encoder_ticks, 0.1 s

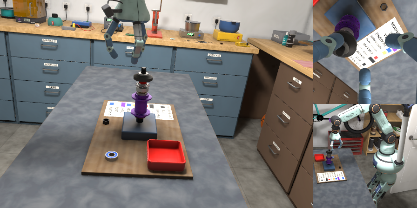R joints -12 24 86 -2 65 -106, 518 103 1093, -1 -1 -100, -48 88 -1, 60, tips 0 -39 147, 33 19 147, -32 19 146. Torso joints 304. Base. Camera 606 -622 1271, 0 92 -40, 99 4 9
1915,2320,3026,2027,2789,841,60,0,-39,147,33,19,147,-32,19,146,304,0,0,2048

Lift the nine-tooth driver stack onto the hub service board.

1933,2376,2933,2032,2823,841,63,0,-39,147,34,20,147,-33,19,146,304,0,0,2048
